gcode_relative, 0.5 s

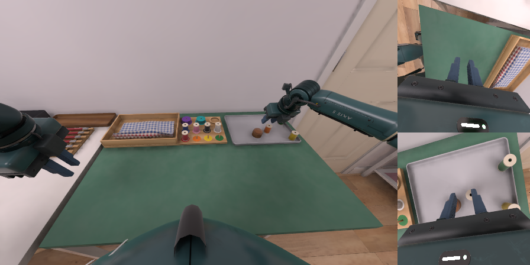R 588 -344 76, 50 0 -87, 1 -100 1, 34. L 317 312 152, 15 0 -99, 99 0 15, 18. Base. Camera 113 -4 437, 75 -3 -66, -4 -100 0

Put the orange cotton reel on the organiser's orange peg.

T1 G91 G1 X1.7 Y-14.6 Z-1.0
